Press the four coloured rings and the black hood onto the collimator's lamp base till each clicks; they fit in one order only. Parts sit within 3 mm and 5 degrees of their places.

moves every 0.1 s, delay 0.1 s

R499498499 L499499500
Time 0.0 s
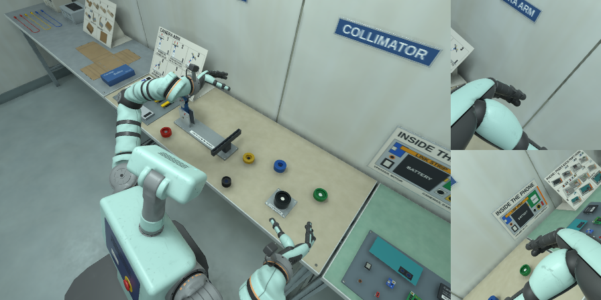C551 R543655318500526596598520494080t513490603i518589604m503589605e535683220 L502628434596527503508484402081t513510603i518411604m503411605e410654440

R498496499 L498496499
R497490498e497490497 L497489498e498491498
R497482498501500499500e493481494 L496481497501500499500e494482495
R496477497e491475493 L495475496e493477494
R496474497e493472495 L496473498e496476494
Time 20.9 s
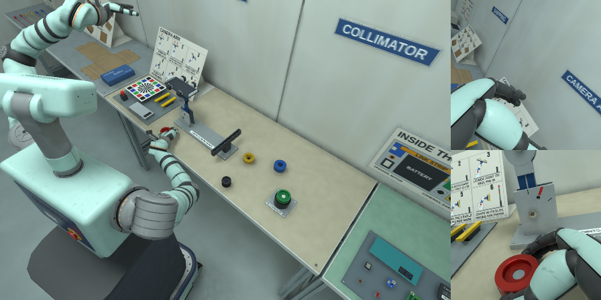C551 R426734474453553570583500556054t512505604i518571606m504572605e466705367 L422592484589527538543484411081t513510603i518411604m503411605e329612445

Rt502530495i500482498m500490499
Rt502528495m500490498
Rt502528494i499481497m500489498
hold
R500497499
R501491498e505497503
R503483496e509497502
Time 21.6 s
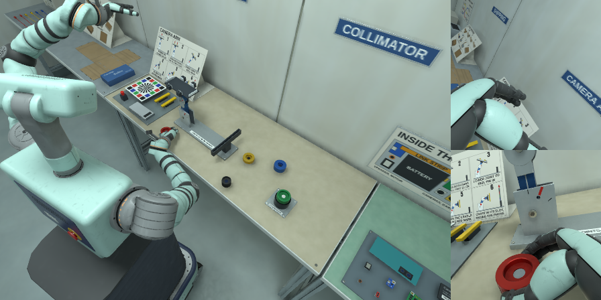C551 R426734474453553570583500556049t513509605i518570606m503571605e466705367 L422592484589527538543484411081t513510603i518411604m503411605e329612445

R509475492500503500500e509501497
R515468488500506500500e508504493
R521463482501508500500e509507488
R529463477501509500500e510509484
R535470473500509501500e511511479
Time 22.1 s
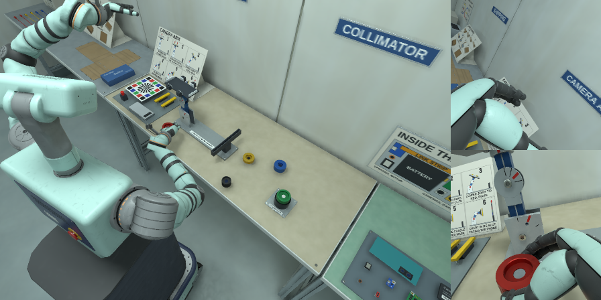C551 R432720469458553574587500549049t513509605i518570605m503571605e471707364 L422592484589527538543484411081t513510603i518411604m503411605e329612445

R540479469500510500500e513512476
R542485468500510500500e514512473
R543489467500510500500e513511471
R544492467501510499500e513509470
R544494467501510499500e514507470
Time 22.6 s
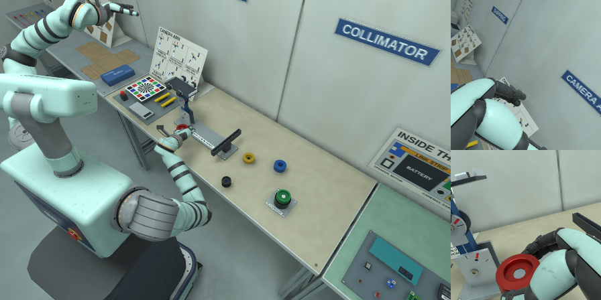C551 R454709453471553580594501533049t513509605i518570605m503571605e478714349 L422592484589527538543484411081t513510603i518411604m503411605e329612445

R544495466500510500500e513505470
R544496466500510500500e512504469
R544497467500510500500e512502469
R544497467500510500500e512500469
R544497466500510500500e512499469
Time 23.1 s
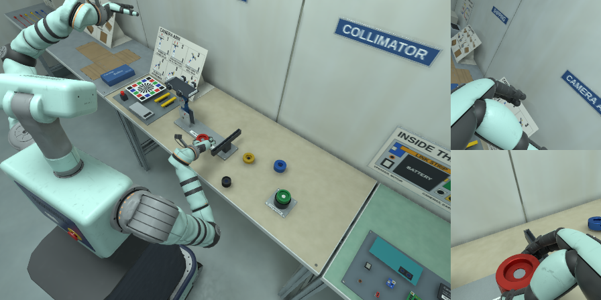C551 R479707435486553584599501516049t512509605i518570605m503571605e486716332 L422592484589527538543484411081t513510603i518411604m503411605e329612445

R543498466500510499500e512497469
R544499467500510499500e512495469
R544499467500510500500e511494469
R543499466500511500500e510493469
R543499467500511500500e507492470
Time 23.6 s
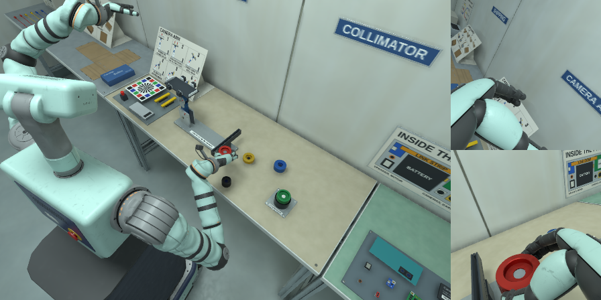C551 R504707417501553585600501498049t512509605i518570605m503571605e493714313 L422592484589527538543484411081t513510603i518411604m503411605e329612445

R543500467500510500500e502493471
R543500466500510499500e502492472 L499499499
R543500467500510499500e505490474
R543501468500510500500
R543502467500510500500e495497481
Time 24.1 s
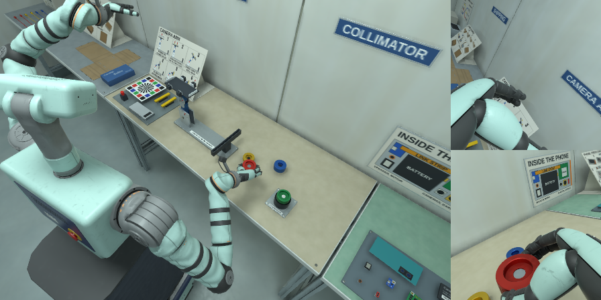C551 R528707398517553583598501480049t512509604i518570605m503571605e496709297 L422592484589527538543484411081t513510603i518411604m503411605e329612445

R543502467500510499500
R542504467500510499500
R540505469500510500500e502491486
R533507474500509500500e503492490
R524508480500506499500t501527494
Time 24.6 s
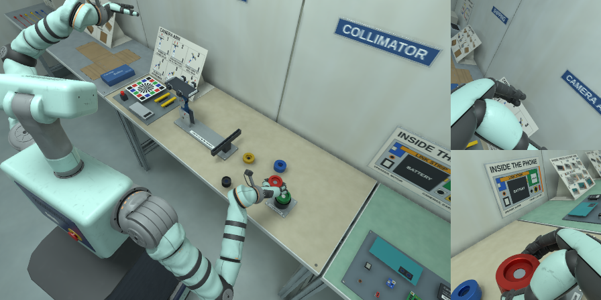C551 R552710381531553579593501462049t512509604i518570605m503571605e495705286 L422592484589527538543484411081t513510603i518411604m503411605e329612445

R514507488500504499500
R506506494500503500500
hold
hold
R499498500
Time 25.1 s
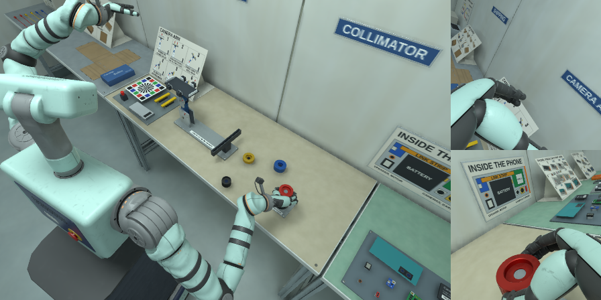C551 R560714375537553577590501456049t511509604i518570605m503571605e494704284 L422592484588527538543484411081t513510603i518411604m503411605e329612445

hold
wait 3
R498498500
hold
Rt504528495
R499498499
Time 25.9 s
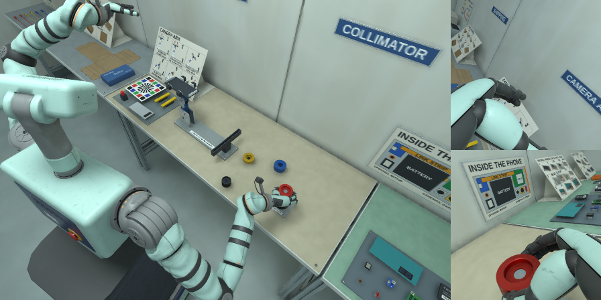C551 R560714375537553576590501456049t511509604i518570605m503571605e494704284 L422592484588527538543484411081t513510603i518411604m503411605e329612445

hold
R499499499499500500500
R499502499497500501500
R500504500497500502500
R500505500
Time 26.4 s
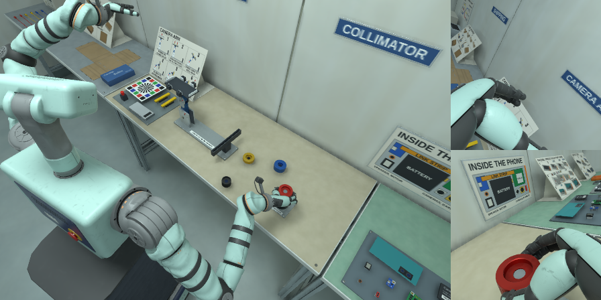C551 R560715375537555575590500456049t512508604i518570605m503571605e495704285 L422592484588527538543484411081t513510603i518411604m503411605e329612445

R499506499499499500500
R499506499500497500500
R499506499500496500500
R500506500500496500500
R500502500500495500500
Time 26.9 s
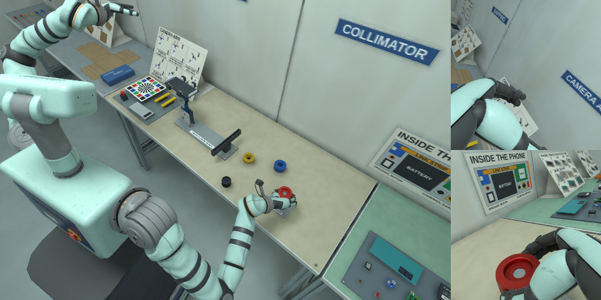C551 R560719375534556576591501459049t514509605i518570605m503571605e495704284 L422591483589527538543484411081t513510603i518411604m503411605e329612445

R500501500500495500500
R500502500500495501500t500528494
R499501500500495501500
R499501500500496501500
R499502500
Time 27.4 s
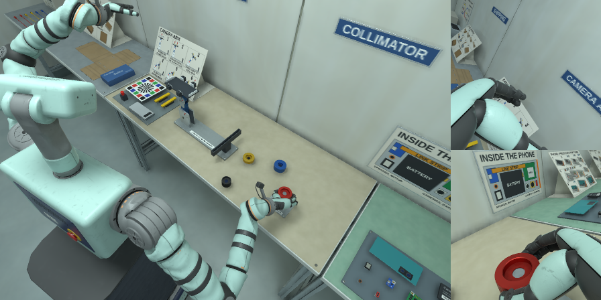C551 R560720375528556578594499466049t514508605i518570605m504570605e496700281 L422592484589527538543484411081t513510603i518411604m503411605e329612445

hold
hold
Rt498528494m501491499
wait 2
R499499500500499501500t498515499i499491500m500495500
R499498500t501500500i500499500m499500500
R499499500501498501500t500499500i500501500m500501500
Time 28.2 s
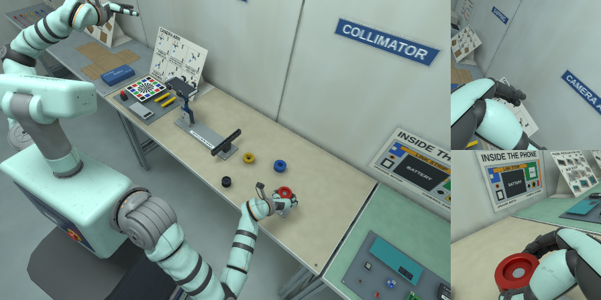C551 R560720375528556578594499467049t515508605i518570605m504570605e497700280 L422592484588527538543484411081t513510603i518411604m503411605e329612445

Rt500499500i500502500m500501500
Rt500498500i500502500m500502500
Rt500498500i500502500m500502500
Rt499492499i500508500m500509500
R499497499t499488499i500513500m500513500
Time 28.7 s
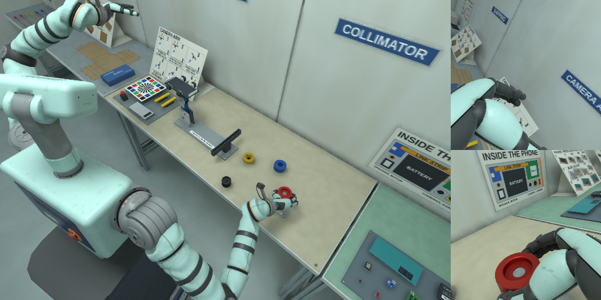C551 R560720375526556579595500469055t515505605i518573605m504573605e497699280 L422592484588527538543484411081t513510603i518411604m503411605e329612445

R499494497i500510500
R498490495t499494500m500505500
R496482491
R494477491500499500500
R487477506499497501500t499500500e509492500
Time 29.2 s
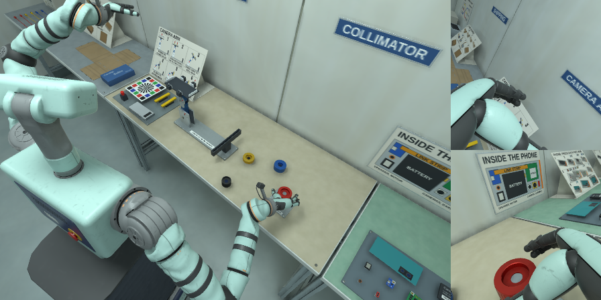C551 R559715373526556579595500469079t513493604i518585605m504585605e497697277 L422592484588527538543484411081t513510603i518411604m503411605e329612445

R480482524499496501500e512500515
R476490536499496500500e510511528
R473496543498495500500e508517536
R473501545498495501500e506518540
R474505544499495501500e503516540
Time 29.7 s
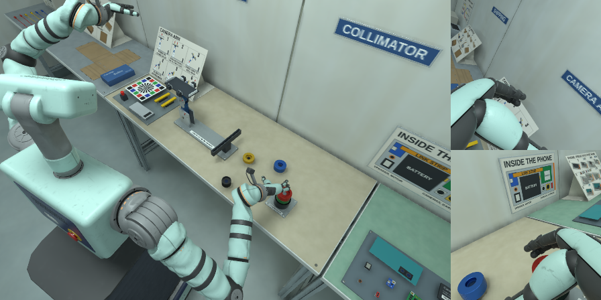C551 R548709387520558579597500475079t513493604i518585605m504585605e502700287 L422592484588527538543484411081t513510603i518411604m503411605e329612445

R475510543499494500500e499514539
R476515543499494500500e497513538
R477518542499495501500e496511537
R479520540499495501500e494510535
R482521533499496501500e494507528
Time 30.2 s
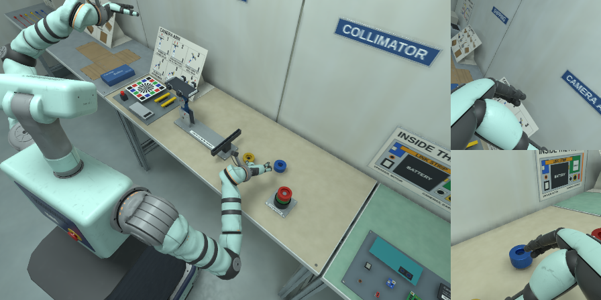C551 R535716412512560579599501485079t513493604i518585605m504585605e501708309 L422592484588527538543484411081t513510603i518411604m503411605e329612445

R486521526499496501500
R492518516
R497514506500498500500
R499507501
hold
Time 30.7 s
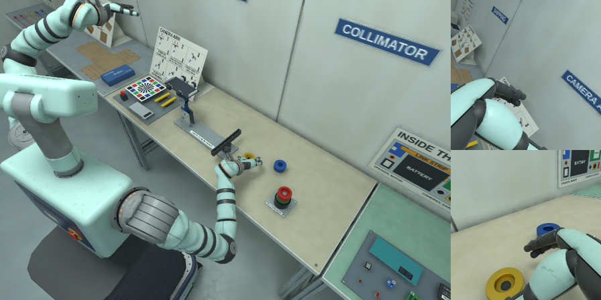C551 R528727425507562579600501491079t513493604i518585605m504585605e498711319 L422592484588527538543484411081t513510603i518411604m503411605e329612445

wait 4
R500499499
hold
hold
R500505504500501499500t500504500i499497500m500496500
R501511508t500506500i499495500m500494500
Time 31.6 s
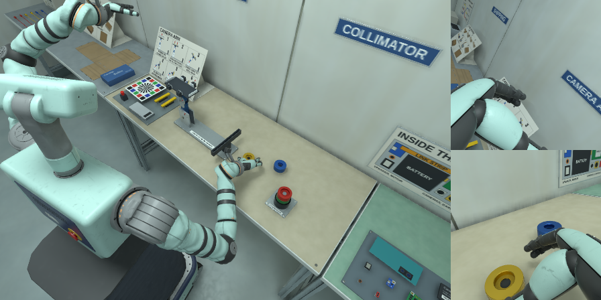C551 R529728425506562579600501491079t513493604i518585605m504585605e498711319 L422592484588527538543484411081t513510603i518411604m503411605e329612445

R501513511500501499500t500506500
R501511512t500506500i500496499m500494500e499499514
R500506509t500506500i500496500m500495500e501498511
R500501506t500506500i500496500m500495500e501499508
Rt500506500i500494500m500495500
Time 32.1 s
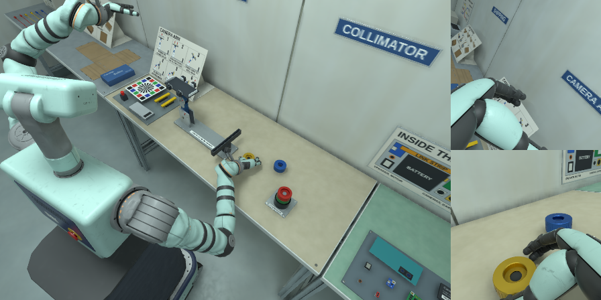C551 R529734431508562578599500490063t513502604i517578605m504577605e497711325 L422592484588527538543484411081t513510603i518411604m503411605e329612445

Rt500506500m500495500
Rt500505500i500495500m500495500
R500499499t500501500i500495500m500495500
Rt500505500i500496500m500499500
Rt501517499i500490500m500496500
Rt501528496i500485499m500493499
Rt502530495i500483498m500491499
Rt501529494i499481497m500490498
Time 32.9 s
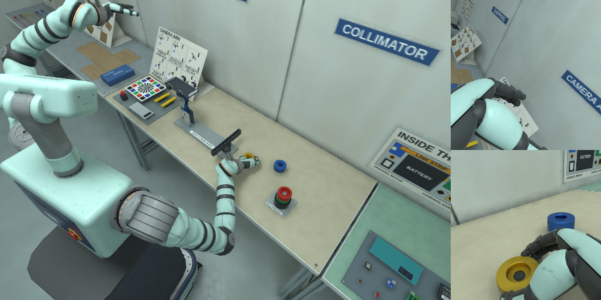C551 R529734432508562578599500490050t513509605i518571605m504571605e497711325 L422592484588527538543484411081t513510603i518411604m503411605e329612445

Ri499481497m500489498
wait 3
R500492499
R501485498500501500500
R502475496500502500500
R502467493500503500500e503498502
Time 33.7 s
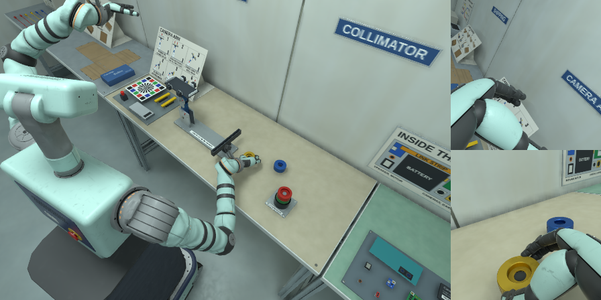C551 R530730431509562578599500489049t512509605i517570605m503571605e497711326 L422592484588527538543484411081t513510603i518411604m503411605e329612445

R504461489500505500500e503497502
R507457484501506500500e502498501
R512462476501506500500e502499494
R517471467500506500500e503499486
R521480461500507500500e504498478
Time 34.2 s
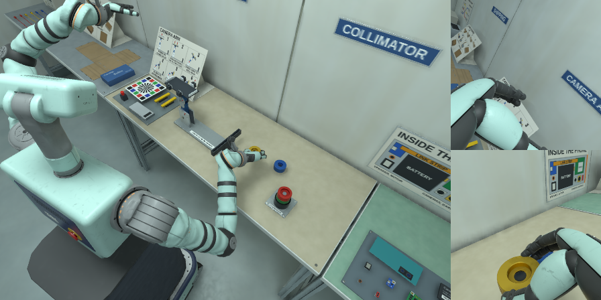C551 R535710422516562577598501479049t512509605i517570605m503571605e498710324 L422592484589527538543484411081t513510603i518411604m503411605e329612445

R522487459500507499500e504498474
R522491458500506499500e503497471
R523493457500506500500e502496469
R522495457500507500500e501494469
R522498458500507500500e500493469
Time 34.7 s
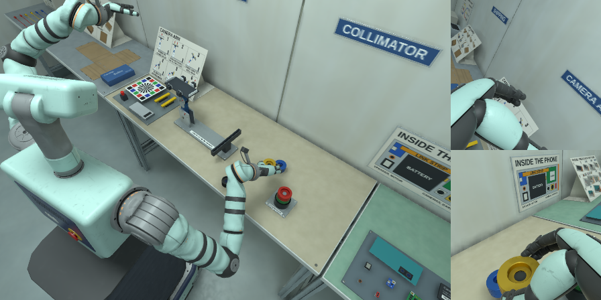C551 R547705399525562575595501468049t512509605i517570605m503571605e500709308 L422592484589527538543484411081t513510603i518411604m503411605e329612445

R522499458500507500500t503528494e498492469
R521501459500506499500e497492470
R517503466500505499500e496494475
R513505475500504500500e496496483
R507505485500503500500e497498491
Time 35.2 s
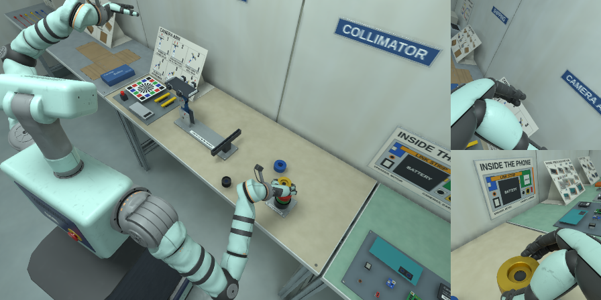C551 R559707378533561572591500458049t512509605i517570605m503571605e499705291 L422592484588527538543484411081t513510603i518411604m503411605e329612445

R503505493
R500502497
R499499499499501500500
hold
hold
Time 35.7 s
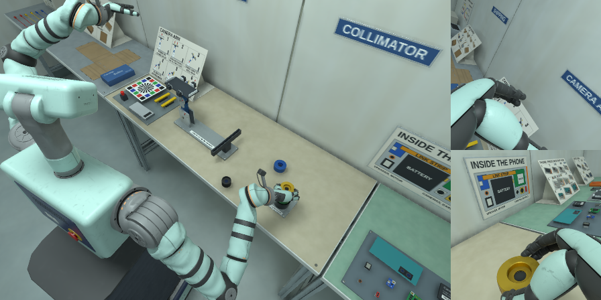C551 R560709375535562570590500456049t512509605i517570605m503571605e497704288 L422592484588527538543484411081t513510603i518411604m503411605e329612445

hold
hold
hold
R498498500
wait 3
R499500499
R499501499499500501500
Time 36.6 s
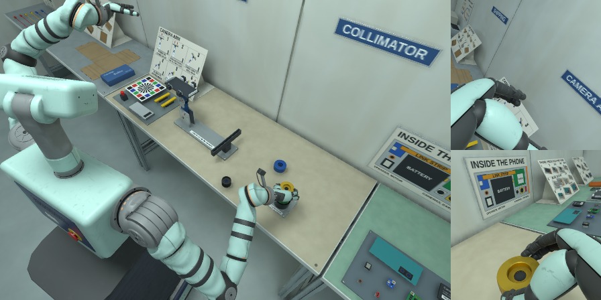C551 R560709375535562570590500455049t512509605i517570605m503571605e497704289 L422592484588527538543484411081t513510603i518411604m503411605e329612445

R499503499498500502500
R500504500
R500505500500499500500
R499505499500497500500
R499505498500496500500
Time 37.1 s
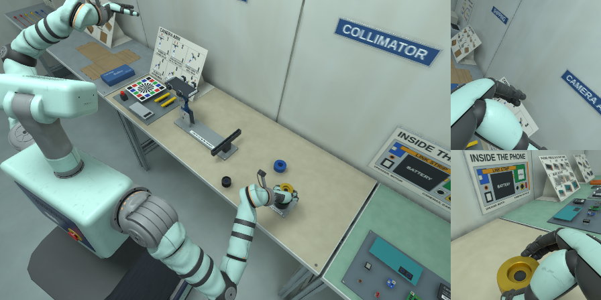C551 R560712375533564570590501457049t513509605i517570605m503571605e497705289 L422592484588527538543484411081t513510603i518411604m503411605e329612445

R500505499500495500500
R500504500500495500500
R501503500500495500500
R501502501500495501500
R500500500500496500500
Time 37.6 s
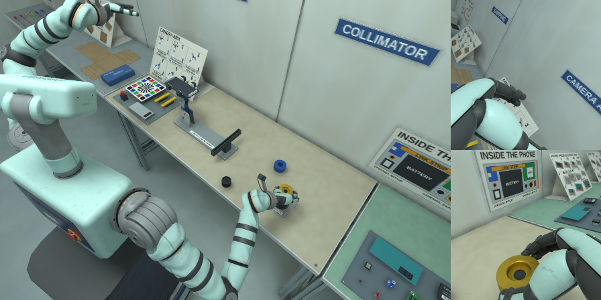C551 R560714375527564572594501465049t515509605i518570605m503571605e498702285 L422592484588527538543484411081t513510603i518411604m503411605e329612445

R500501499500497500500
hold
hold
Rt498528494m501491500
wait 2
R500499500t498515498i500491499m500495499
Rt500499500i500499500m500500499
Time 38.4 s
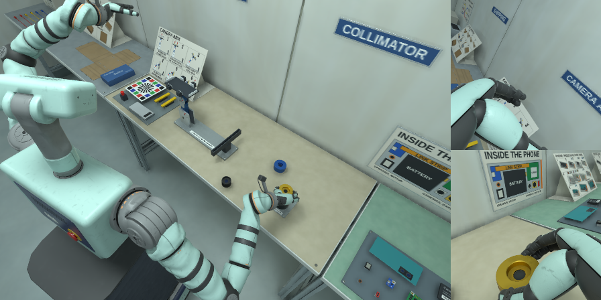C551 R560714375525564573594500467049t516509605i517570605m504571605e499700283 L422592484588527538543484411081t513510603i518411604m503411605e329612445

Ri500501500m500501500
R499499500t500499500i500502500m500502500
Rt500499500i500502500m500502500
R499498499500499500500t500498500i500503500m500503500
Rt499491499i500508500m500508500
R499498499t498488499i500513500m500513500
